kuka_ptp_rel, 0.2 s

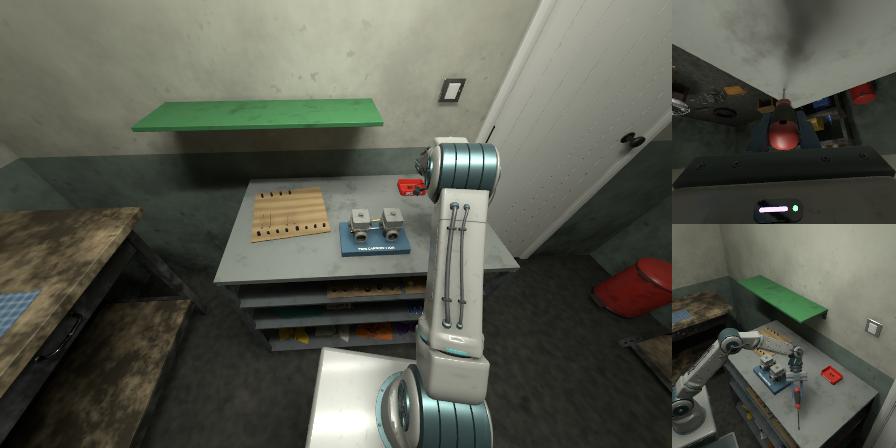R joints -1 44 -9 80 -35 75 123, 598 -182 132, -27 -61 -74, 91 -41 0, 31. Torso joints 509. Camera 4 161 672, 69 9 -72, 13 -99 0

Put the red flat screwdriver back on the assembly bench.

PTP_REL {A1 1.97, A2 0.45, A3 2.47, A4 0.20, A5 4.31, A6 -3.85, A7 -0.66}
GRIP(22.7)
